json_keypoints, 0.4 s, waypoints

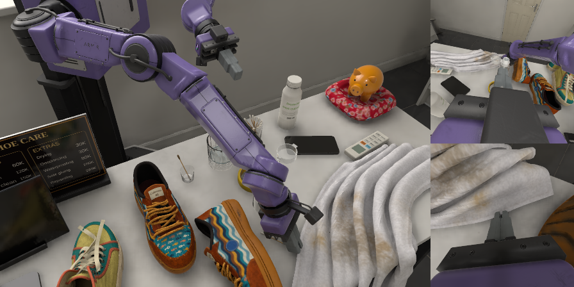R 729 -405 17, 43 -9 -90, -21 -98 0, 4. L 514 -154 273, 70 -65 -28, -68 -73 0, 0. Camera 676 -818 721, -22 67 -71, 95 30 0
{"right": {"points": [676.9, -394.3, 124.8, 731.3, -393.7, 17.2, 726.3, -417.2, 17.2]}, "left": {"points": [429.8, -75.6, 306.0, 507.4, -161.5, 272.9, 521.0, -146.9, 272.9]}}

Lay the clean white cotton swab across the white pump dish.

{"right": {"points": [678.2, -397.2, 173.8, 732.1, -396.9, 66.1, 727.9, -416.5, 65.8]}, "left": {"points": [430.1, -76.0, 305.9, 507.7, -161.9, 272.7, 521.3, -147.2, 272.8]}}
